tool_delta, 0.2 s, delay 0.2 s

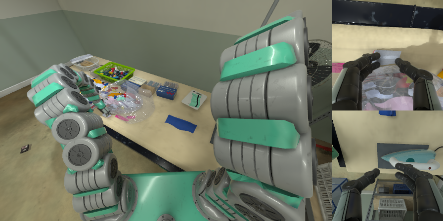R 385 506 357, 0 100 0, 40 0 92, 33, tips 0 -26 146, 12 25 147, -12 25 147. L -510 726 579, 0 100 0, -88 0 47, 32, tips 0 25 146, 12 -24 146, -12 -24 147. Camera 747, 0 77 64, 100 0 0

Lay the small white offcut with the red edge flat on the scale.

R500500500500500500499t500500500i500500500m500500500 L501499505500500500499t500500500i500501500m500501500
